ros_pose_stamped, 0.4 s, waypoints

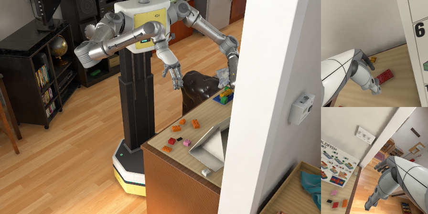R 659 -201 457, 0 0 -100, 100 0 0, 104, tips 9 -10 133, 25 112 135, 7 113 135, -11 113 131. L 704 400 67, 0 0 -100, -77 -63 0, 16, tips 16 -27 121, 18 -72 122, 7 -47 79, -11 -43 70. Base. Camera 1718 -911 1187, -70 43 -57, 53 85 -2
right_pose: {position: {x: 0.6588, y: -0.2007, z: 0.4572}, orientation: {x: -0.707, y: -0.707, z: 0.001, w: 0.000}}
right_gripper: {position: 0.1037}
right_thumb: {thumb_x: 0.0088, thumb_y: -0.0100, thumb_z: 0.1331}
right_index: {index_x: 0.0249, index_y: 0.1122, index_z: 0.1349}
right_middle: {middle_x: 0.0065, middle_y: 0.1127, middle_z: 0.1353}
right_ring: {ring_x: -0.0114, ring_y: 0.1131, ring_z: 0.1313}
left_pose: {position: {x: 0.7043, y: 0.3999, z: 0.0668}, orientation: {x: 0.904, y: -0.428, z: -0.002, w: 0.001}}
left_gripper: {position: 0.0163}
left_thumb: {thumb_x: 0.0159, thumb_y: -0.0269, thumb_z: 0.1214}
left_index: {index_x: 0.0178, index_y: -0.0718, index_z: 0.1224}
left_middle: {middle_x: 0.0067, middle_y: -0.0470, middle_z: 0.0791}
left_ring: {ring_x: -0.0107, ring_y: -0.0433, ring_z: 0.0705}
base: {forward: 0.0000, left: 0.0000, turn_left: 0.000}

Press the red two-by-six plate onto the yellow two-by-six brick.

right_pose: {position: {x: 0.6598, y: -0.2009, z: 0.4565}, orientation: {x: -0.707, y: -0.707, z: 0.001, w: 0.000}}
left_pose: {position: {x: 0.7050, y: 0.4002, z: 0.0640}, orientation: {x: 0.904, y: -0.428, z: 0.000, w: 0.000}}
left_gripper: {position: 0.0209}
left_thumb: {thumb_x: 0.0150, thumb_y: -0.0242, thumb_z: 0.1222}
left_index: {index_x: 0.0171, index_y: -0.0774, index_z: 0.1234}
left_middle: {middle_x: 0.0068, middle_y: -0.0470, middle_z: 0.0807}
left_ring: {ring_x: -0.0107, ring_y: -0.0435, ring_z: 0.0720}
